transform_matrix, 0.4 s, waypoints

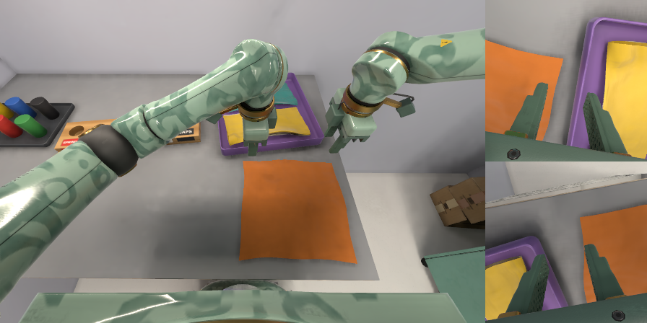R 485 -227 881, 7 0 -100, -100 -4 -7, 40. L 477 -23 880, 8 1 -100, 100 4 8, 39. Base. Head 0 57. Camera 176 0 1266, 54 0 -84, 0 -100 0
right matrix: 0.043 -0.997 0.071 0.485 -0.999 -0.044 -0.001 -0.227 0.004 -0.071 -0.997 0.881; gripper: 0.040
left matrix: -0.041 0.996 0.082 0.477 0.999 0.041 0.007 -0.023 0.004 0.082 -0.997 0.880; gripper: 0.039
base: 0.000 0.000 0.000
head: 0.000 1.001

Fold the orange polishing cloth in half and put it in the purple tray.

right matrix: -0.041 -0.999 -0.004 0.341 -0.999 0.041 -0.003 -0.225 0.003 0.004 -1.000 0.857; gripper: 0.044
left matrix: 0.040 0.999 -0.003 0.349 0.999 -0.040 0.004 -0.021 0.003 -0.003 -1.000 0.855; gripper: 0.044
